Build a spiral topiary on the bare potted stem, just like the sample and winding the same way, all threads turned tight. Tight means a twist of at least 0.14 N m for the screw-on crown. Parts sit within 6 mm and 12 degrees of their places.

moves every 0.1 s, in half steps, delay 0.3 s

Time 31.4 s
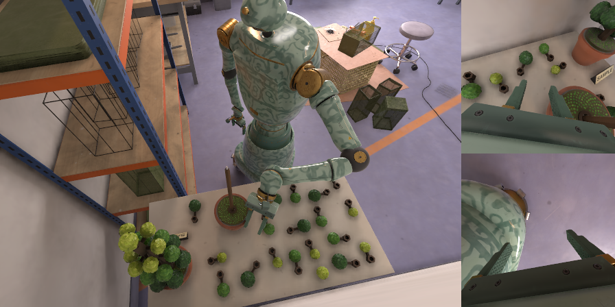C556 R501849539500600500436500577110e492723548 L511726311466568435411500546045e602678358

L512538448499468498500
L508538460499470498500
L505528475499478498500
L502514490
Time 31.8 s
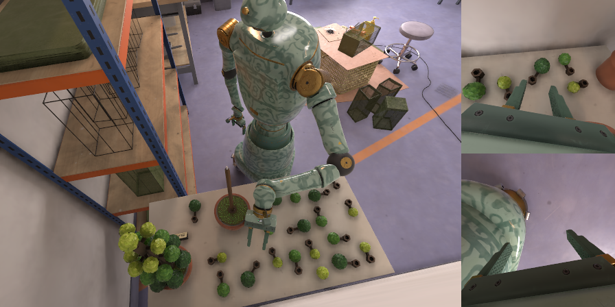C556 R501849539500600500436500577110e492723548 L514735296487569429402500519045e589688359

hold
hold
L500498500
L499508490498500501489
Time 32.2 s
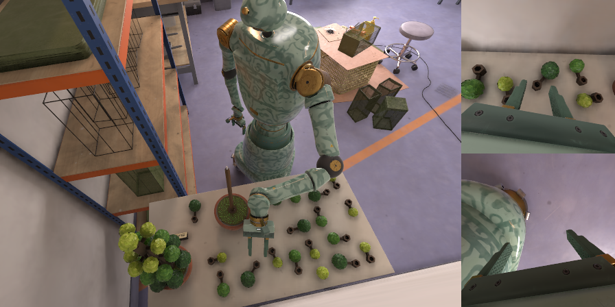C556 R501849539500600500436500577110e492723548 L515739293494568427400501509045e585691360

L495528473500502503500
L493544464
L493548467
L496544477500502500500
L498534488
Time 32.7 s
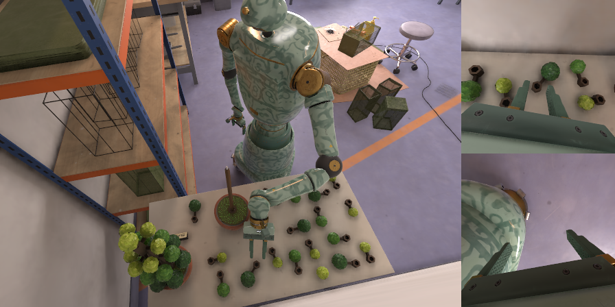C556 R501849539500600500436500577110e492723548 L514743289493568427400500510034e581692360

L499520496498502501500
L500508500
hold
hold
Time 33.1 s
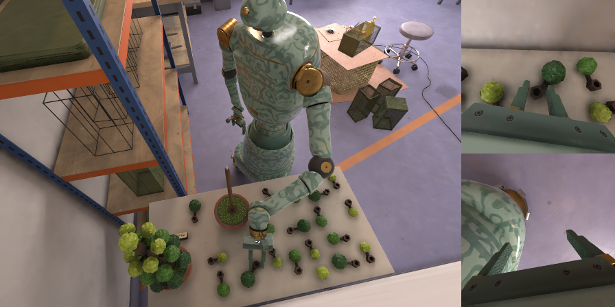C556 R501849539500600500436500577110e492723548 L513751284492568427401500511034e577694361

hold
L500500500500500500484
hold
L500498500
L500498500
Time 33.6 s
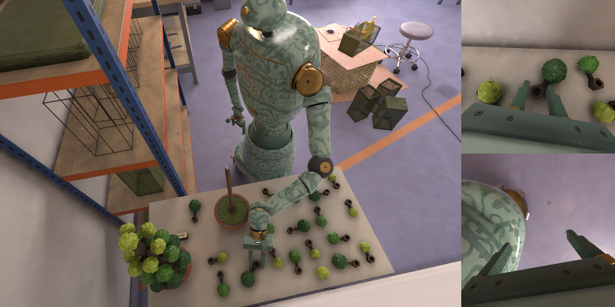C556 R501849539500600500436500577110e492723548 L513752284492568427401500511034e577694361

L500490500
L500474500500500500492
L500460500
L500458500
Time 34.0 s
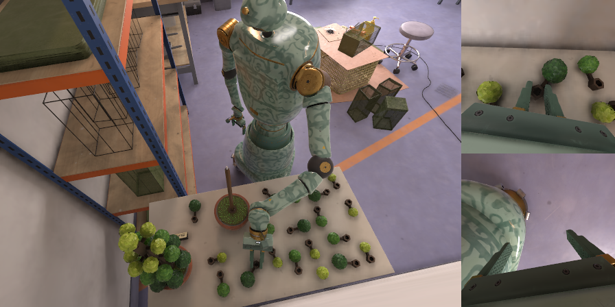C556 R501849539500600500436500577110e492723548 L513752284492568427401500511024e577694361

L500468500
L500484500
hold
hold
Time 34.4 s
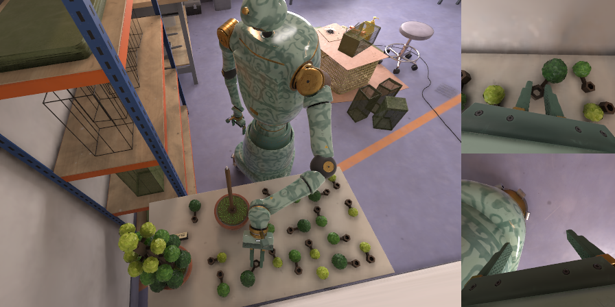C556 R501849539500600500436500577110e492723548 L513744284492568427401500511024e579691359

R500498500 L500498500
R499490498e497492500 L500488500e500492503
R496476498e497476500 L500470500e501478507
R496460498498500501500e494462505 L501454502e499464508
R499448498e488454513 L501446502e499458508
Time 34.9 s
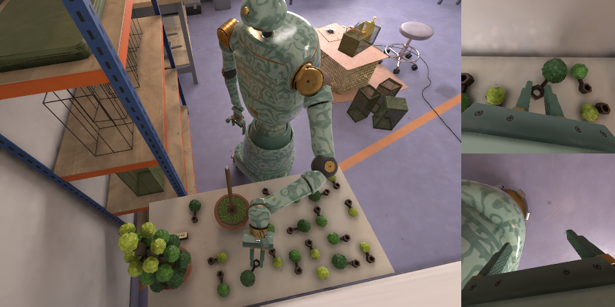C556 R501848539500600500436500577110e492722548 L513743284492568427401500511024e579691359

R500452500e491454511 L501450502e498458510
R498458501e497460503 L501458502e498460510
R500458500e498460501 L501462502e495460509
R503458500e497458500 L500460500e495460509
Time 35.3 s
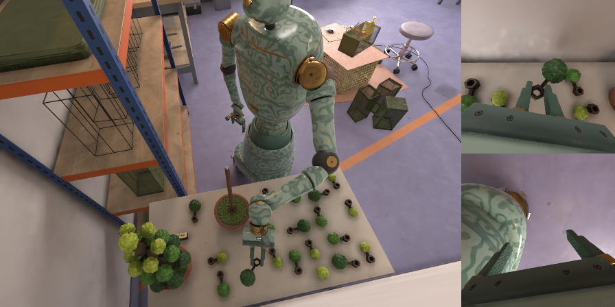C556 R501839538499600499436500577110e490713550 L513733284492568427401500511024e579682361

R504464502e504464492 L500466500e491462511
R503478503502500499500e511474483 Le489472512
Re510490487
R501500502
